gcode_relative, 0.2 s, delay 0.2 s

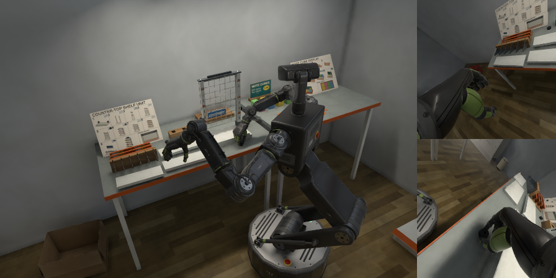R 423 -123 757, 0 -1 -100, 24 97 -1, 9, tips 15 31 124, 15 66 125, 6 44 70, -10 40 62, -21 40 56. L 378 504 1050, 9 2 -100, -96 -27 -9, 56, tips 15 -11 124, 21 -82 125, 4 -83 125, -13 -82 122, -27 -85 109. Base. Camera -404 1220 1798, 54 -65 -53, -80 -60 -7

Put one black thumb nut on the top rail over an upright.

T1 G91 G1 X0.5 Y-0.7 Z14.5 A0.0 B0.0 C-0.2 S0.0
T1 M100 (middle) 0.0 0.0 -1.4
T1 M100 (ring) 0.1 0.5 -1.2
T1 M100 (little) -0.1 0.4 -1.0
T2 G91 G1 X0.0 Y0.0 Z0.0 A0.0 B0.0 C0.0 S56.7
